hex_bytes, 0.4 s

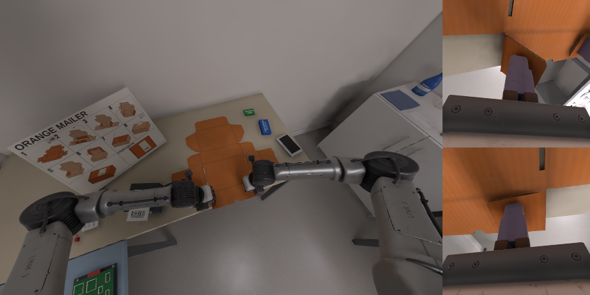R 131 660 176, -8 100 -2, 96 9 28, 0. L -46 631 124, 41 90 12, 87 -43 25, 0. Base. Head -9 60. Camera 680, 0 87 50, 100 0 0

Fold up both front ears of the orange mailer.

800800800800800800FEA8018739ABB537FA7F6FFF800800800800800
